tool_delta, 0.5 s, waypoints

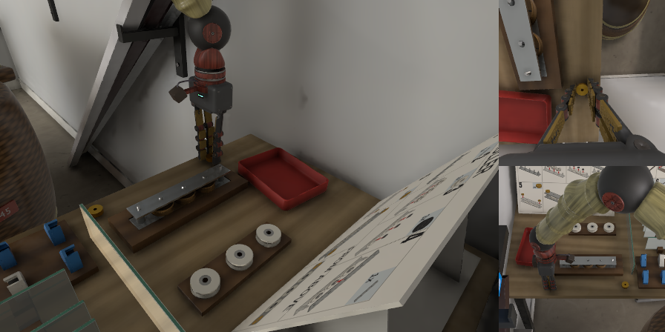R -73 392 632, -1 100 0, -71 0 70, 24. Camera 418, 3 56 83, 100 -5 0

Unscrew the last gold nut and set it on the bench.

R500500503500499501512
